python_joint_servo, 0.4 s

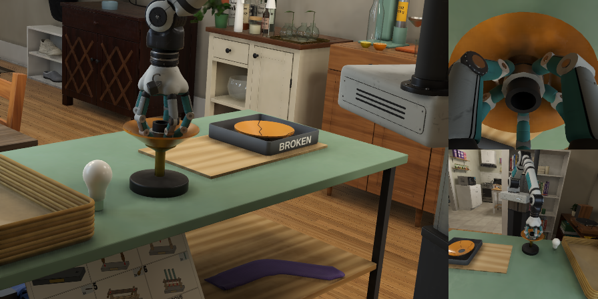R joints -46 51 83 0 46 40, 494 442 127, 0 0 -100, 100 10 0, 46, tips 0 -31 146, 30 -10 146, 19 24 146, -18 25 146, -29 -10 146. Torso joints 796. Camera -992 922 554, 88 -37 -28, -37 -93 7
arm.servo_j([-0.794, 0.896, 1.446, -0.001, 0.799, 0.699])
arm.gripper.move(0.046)
arm.move_thumb(0.000, -0.031, 0.146)
arm.move_index(0.030, -0.010, 0.146)
arm.move_middle(0.019, 0.024, 0.146)
arm.move_ring(-0.018, 0.025, 0.146)
arm.move_little(-0.029, -0.010, 0.146)
torso.move(0.796)

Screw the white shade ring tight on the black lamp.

arm.servo_j([-0.794, 0.903, 1.438, 0.001, 0.804, 1.436])
arm.gripper.move(0.031)
arm.move_thumb(0.000, -0.019, 0.140)
arm.move_index(0.011, -0.003, 0.136)
arm.move_middle(0.005, 0.007, 0.136)
arm.move_ring(-0.006, 0.008, 0.137)
arm.move_little(-0.009, -0.003, 0.137)
